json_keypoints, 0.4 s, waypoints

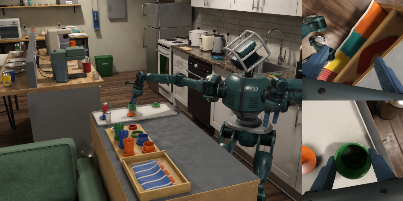R 168 -753 49, 20 -28 -94, -81 -58 0, 56. L 388 203 164, 6 -10 -99, 93 -34 9, 80. Base. Camera 1986 420 811, -82 -46 -32, -48 88 -2
{"right": {"points": [143.9, -719.5, 162.0, 198.9, -730.9, 49.4, 137.4, -775.0, 49.2]}, "left": {"points": [380.9, 216.0, 282.8, 434.8, 186.3, 168.3, 341.1, 220.7, 159.1]}, "base": [0.0, 0.0, 0.000]}

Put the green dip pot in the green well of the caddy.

{"right": {"points": [148.4, -715.7, 199.8, 201.2, -728.3, 87.2, 144.8, -769.5, 87.1]}, "left": {"points": [380.9, 216.2, 282.7, 434.8, 186.4, 168.1, 341.1, 220.9, 158.9]}, "base": [0.1, 0.2, 0.000]}
